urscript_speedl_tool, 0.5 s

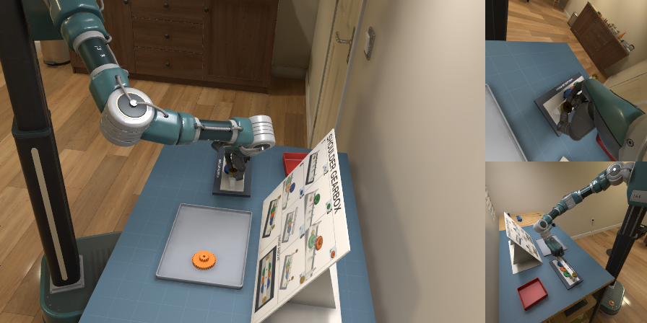R 25 737 1006, 1 100 0, -38 0 92, 10, tips 18 29 106, 18 64 108, 7 45 63, -10 43 56, -22 42 51. Base. Camera 801, 4 57 82, 100 -7 0

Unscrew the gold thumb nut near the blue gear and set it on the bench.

speedl(in_tool([0.001, 0.000, -0.002, -0.01, 0.00, -0.62]), a=5)
rq_move(255)
set_thumb([0.000, 0.000, 0.000])
set_index([0.000, 0.000, 0.000])
set_middle([0.000, 0.000, 0.000])
set_ring([0.000, 0.000, 0.000])
set_little([0.000, 0.000, 0.000])
set_base([0.000, 0.000, 0.000])
